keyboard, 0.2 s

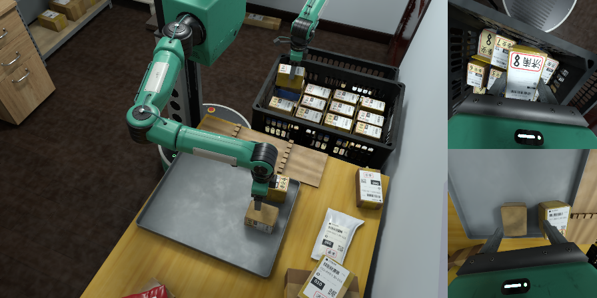R 117 1022 606, 3 100 4, 22 -4 98, 89. L 300 1037 1242, -4 100 -3, 22 4 97, 65. Base. Camera 1916, 0 79 61, 100 0 0

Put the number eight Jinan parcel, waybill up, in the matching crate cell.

R> a8 f17 s14 k1 e6 j1 L> a1 f41 w2 i1 e6 l2 x4
